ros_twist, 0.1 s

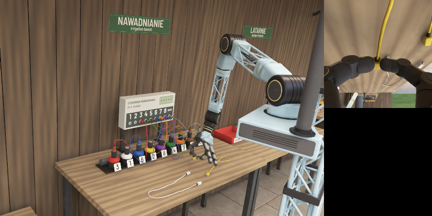R 546 -199 66, 6 48 -88, -98 21 4, 7, tips 0 -18 157, 30 126 156, 0 13 159, -30 126 156. Camera -219 1374 868, 53 -80 -28, -82 -57 8

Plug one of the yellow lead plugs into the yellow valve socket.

twist: {linear: {x: 0.106, y: 0.042, z: 0.140}, angular: {x: -0.44, y: -0.33, z: 0.58}}
gripper: {position: 0.000}
thumb: {thumb_x: 0.000, thumb_y: 0.000, thumb_z: 0.000}
index: {index_x: 0.000, index_y: 0.000, index_z: 0.000}
middle: {middle_x: 0.000, middle_y: 0.000, middle_z: 0.000}
ring: {ring_x: 0.000, ring_y: 0.000, ring_z: 0.000}
